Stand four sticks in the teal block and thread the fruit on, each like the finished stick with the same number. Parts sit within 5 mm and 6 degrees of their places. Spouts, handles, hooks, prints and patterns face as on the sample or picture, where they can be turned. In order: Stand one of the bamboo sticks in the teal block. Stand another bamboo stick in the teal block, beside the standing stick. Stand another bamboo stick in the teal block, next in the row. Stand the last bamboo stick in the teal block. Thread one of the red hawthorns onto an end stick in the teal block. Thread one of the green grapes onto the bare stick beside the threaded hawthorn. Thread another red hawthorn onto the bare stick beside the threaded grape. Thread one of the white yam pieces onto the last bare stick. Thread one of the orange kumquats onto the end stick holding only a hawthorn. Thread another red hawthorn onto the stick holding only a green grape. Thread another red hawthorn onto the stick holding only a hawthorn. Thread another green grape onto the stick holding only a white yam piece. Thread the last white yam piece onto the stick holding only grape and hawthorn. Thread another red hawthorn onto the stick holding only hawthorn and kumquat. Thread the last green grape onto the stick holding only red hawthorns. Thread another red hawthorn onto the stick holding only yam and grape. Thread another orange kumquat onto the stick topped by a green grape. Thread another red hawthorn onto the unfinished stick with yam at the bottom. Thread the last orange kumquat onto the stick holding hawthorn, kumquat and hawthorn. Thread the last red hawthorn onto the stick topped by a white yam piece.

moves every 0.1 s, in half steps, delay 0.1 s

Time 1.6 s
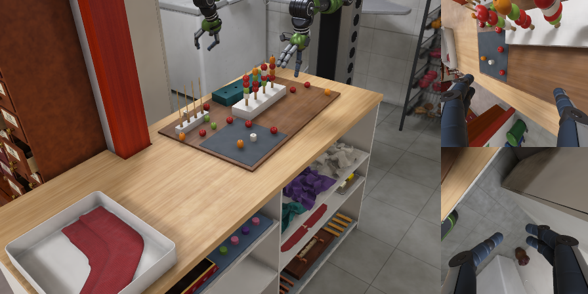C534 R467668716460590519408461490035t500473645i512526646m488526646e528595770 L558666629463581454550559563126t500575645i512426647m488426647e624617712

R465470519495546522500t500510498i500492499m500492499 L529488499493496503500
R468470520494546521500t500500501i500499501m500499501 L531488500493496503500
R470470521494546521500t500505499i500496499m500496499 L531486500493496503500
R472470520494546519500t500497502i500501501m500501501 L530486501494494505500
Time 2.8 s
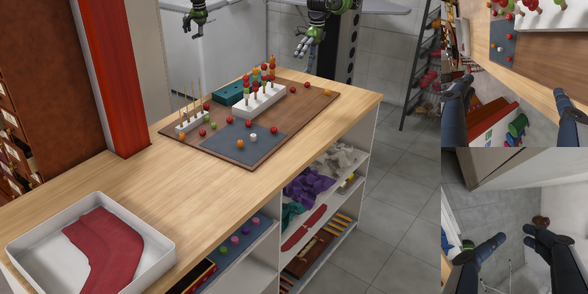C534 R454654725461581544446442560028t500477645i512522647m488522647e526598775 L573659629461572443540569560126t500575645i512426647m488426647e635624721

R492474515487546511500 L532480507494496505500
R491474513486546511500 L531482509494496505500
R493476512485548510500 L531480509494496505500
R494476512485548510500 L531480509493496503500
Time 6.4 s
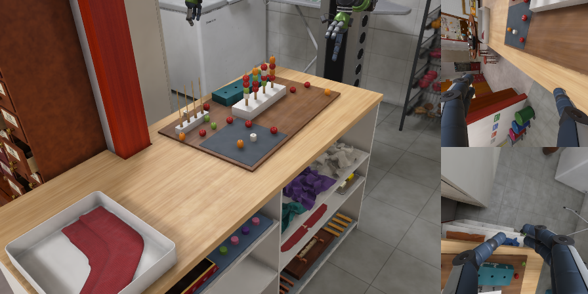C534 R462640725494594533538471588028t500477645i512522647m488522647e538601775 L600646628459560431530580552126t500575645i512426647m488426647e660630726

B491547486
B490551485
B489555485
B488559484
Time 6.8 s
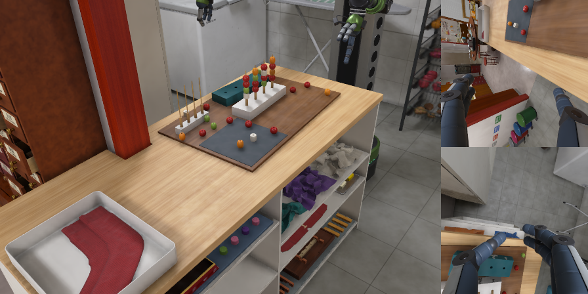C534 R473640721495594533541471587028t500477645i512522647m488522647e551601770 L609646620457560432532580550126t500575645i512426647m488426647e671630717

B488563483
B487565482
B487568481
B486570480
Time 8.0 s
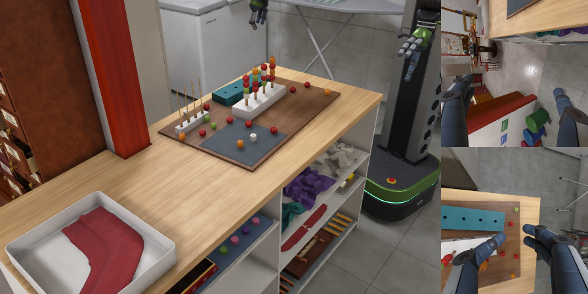C534 R533640696501594534555471579028t500477645i512522647m488522647e617601732 L650646574446560441540580544126t500575645i512426647m488426647e727630659

B487569480
B487567481
B487564482
B488562483
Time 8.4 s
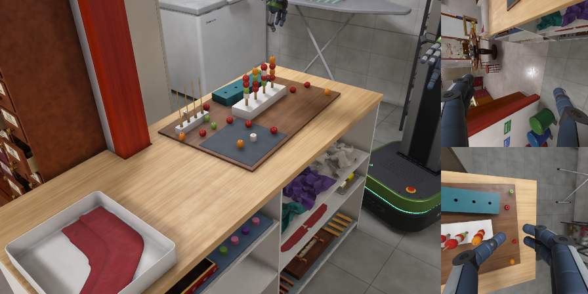C534 R552640686503594534559471575028t500477645i512522647m488522647e638601717 L662646557443560444542580542126t500575645i512426647m488426647e743630638

B489558484
B489554485
B490550486
B491546487
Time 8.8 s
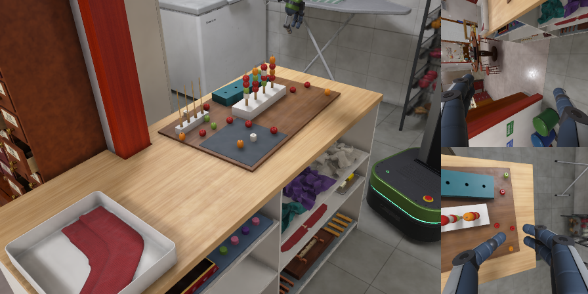C534 R568640676504594534563471572028t500477645i512522647m488522647e655601703 L671646542440560447544580540126t500575645i512426647m488426647e756630619

B492541488
B492536490
B493531491
B495526493
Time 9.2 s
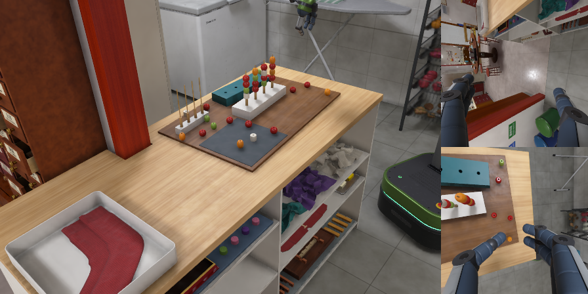C534 R580640668506594533565471570028t500477645i512522647m488522647e669601690 L678646530438560449546580538126t500575645i512426647m488426647e767630603

B496521494
B497515496
B498509497
hold
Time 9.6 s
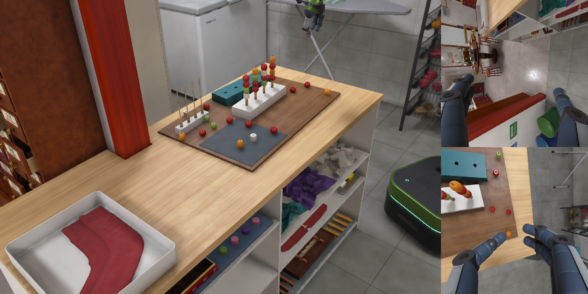C534 R585640664506594533567471569028t500477645i512522647m488522647e673601686 L680646525437560450546580538126t500575645i512426647m488426647e770630597

L500496506 B502502499
B506504498
B510508496
B515512495
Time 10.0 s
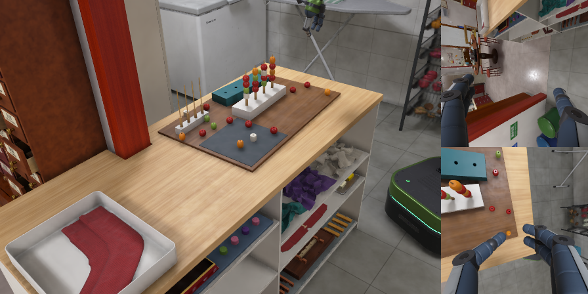C534 R584640665506594533567472569028t500477645i512522647m488522647e672601684 L679646525437560450547580537126t500575645i512426647m488426647e768630595

B519516493
B523519492
B527521490
B531524489
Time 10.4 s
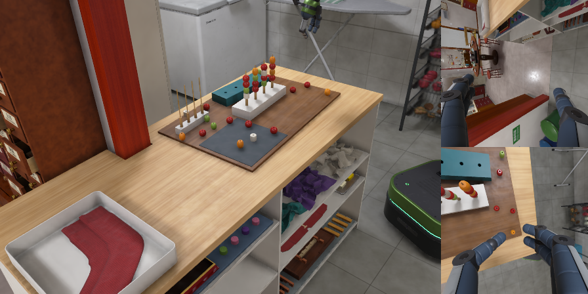C534 R580640659507594533568471567028t500477645i512522647m488522647e668601679 L672646518436560451547580536126t500575645i512426647m488426647e763630588

B535526487
B539529486
B542531485
B545534485
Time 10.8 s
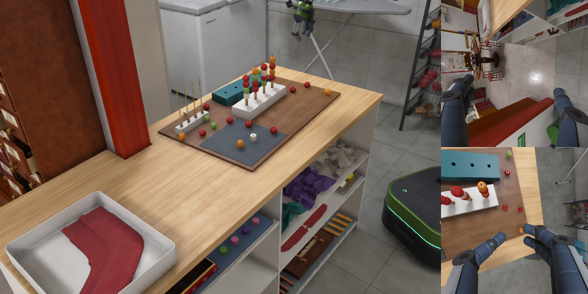C534 R570640650508594532571471565028t500477645i512522647m488522647e658601664 L656646505434560454549580534126t500575645i512426647m488426647e748630568

B547536484
B550539482
B553540481
B555541480
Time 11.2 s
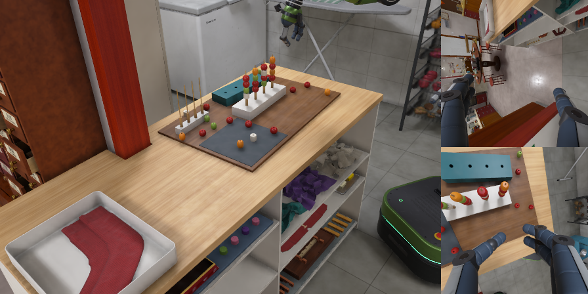C534 R557640638510594532574471561028t500477645i512522647m488522647e645601647 L636646489432560457550580532126t500575645i512426647m488426647e731630547

B557542480
B558544479
B559545479
B559545479
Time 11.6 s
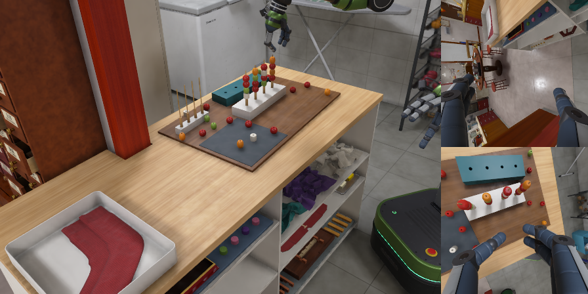C534 R543640627512594532577471557028t500477645i512522647m488522647e633601633 L614646474430560461552580529126t500575645i512426647m488426647e714630530

B560545479
B561545479
B561545479
B560545479
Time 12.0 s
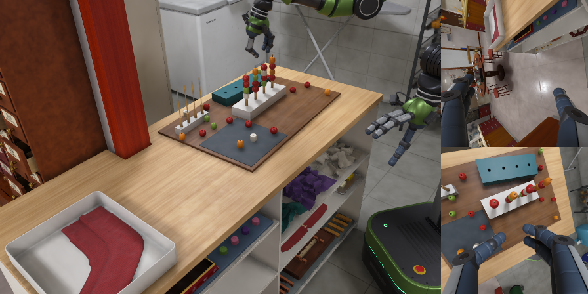C534 R523640612514594531581471552028t500477645i512522647m488522647e611601611 L584646455427560466554580526126t500575645i512426647m488426647e684630501

B558544479
B557543479
B556542480
B554541481
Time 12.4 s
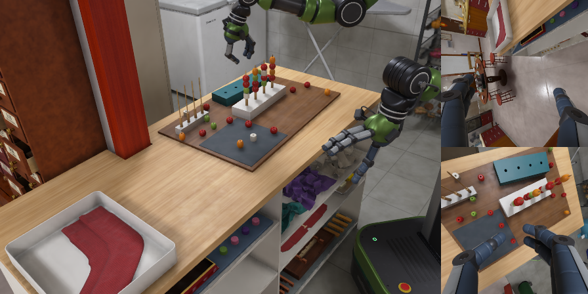C534 R507640602516594530583471547028t500477645i512522647m488522647e598601598 L559646442426560470555580523126t500575645i512426647m488426647e666630486

B552539482
B550538482
B547536483
B544533484
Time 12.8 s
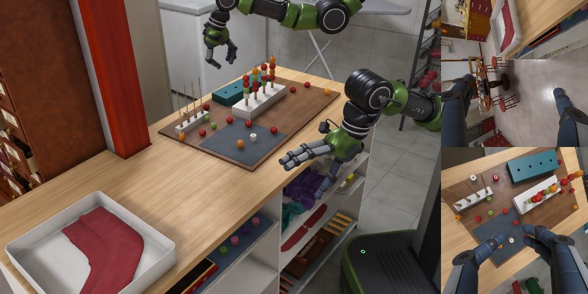C534 R489640592517594529586471542028t500477645i512522647m488522647e577601581 L531646429424560474557580519126t500575645i512426647m488426647e637630464

B541531486
B537529487
B533526488
B530522489
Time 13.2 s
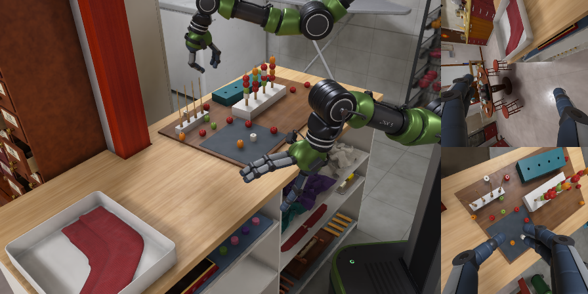C534 R476640586519594528588471538028t500477645i512522647m488522647e565602572 L511646421423560478557580517126t500575645i512426647m488426647e620630452

B526520491
B522517492
B518514494
B514510495
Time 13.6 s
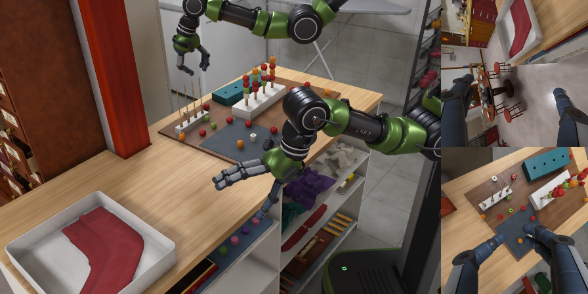C534 R467640582519594528589471536028t500477645i512522647m488522647e557602566 L498646416422560480558580516126t500575645i512426647m488426647e609630446

B509507497
hold
hold
hold
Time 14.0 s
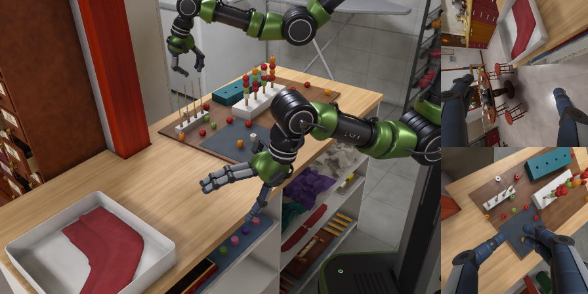C534 R465640581520594528589471535028t500477645i512522647m488522647e555602565 L494646415422560480558580515126t500575645i512426647m488426647e607630444

hold
hold
hold
hold
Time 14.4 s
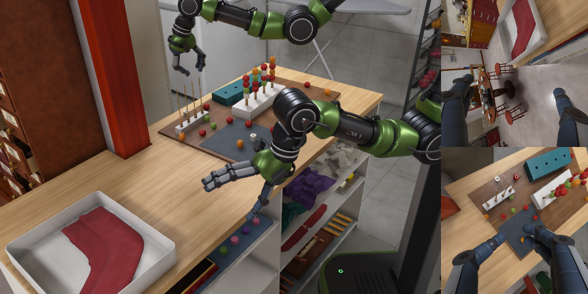C534 R465640582519594528589471535028t500477645i512522647m488522647e554601565 L495646416422560480558580515126t500575645i512426647m488426647e606630444

hold
hold
hold
hold
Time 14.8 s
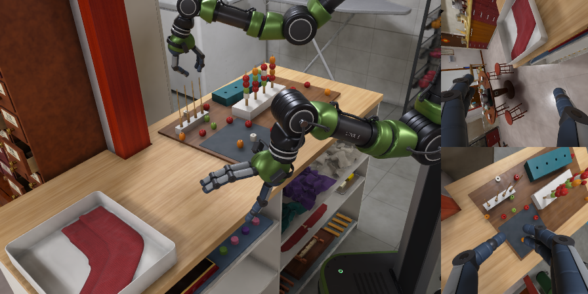C534 R465640581519594528589471535028t500477645i512522647m488522647e554601565 L495646415422560480558580515126t500575645i512426647m488426647e606630444

hold
hold
E497500
E482498
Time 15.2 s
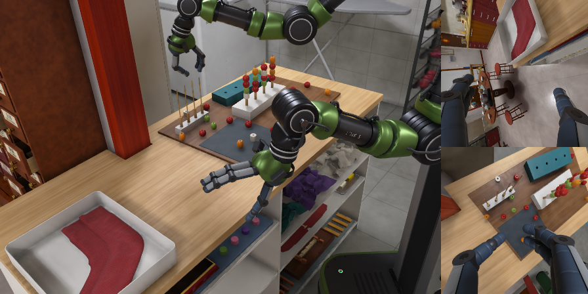C534 R465640582519594528589471535028t500477645i512522647m488522647e554601565 L495646415422560480558580515126t500575645i512426647m488426647e606630444

E454494
E420489
E388484
E365481
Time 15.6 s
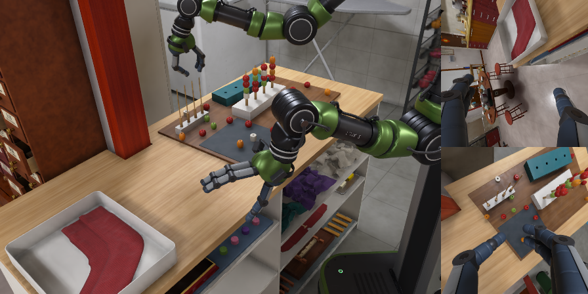C534 R465640582519594528589471535028t500477645i512522647m488522647e554601565 L495646415422560480558580515126t500575645i512426647m488426647e606630444

E354480
E356480
E371482
E397486
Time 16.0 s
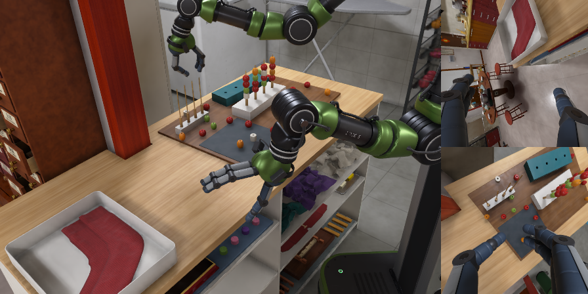C534 R465640582519594528589471535028t500477645i512522647m488522647e554601565 L495646415422560480558580515126t500575645i512426647m488426647e606630444

E433491
hold
hold
hold
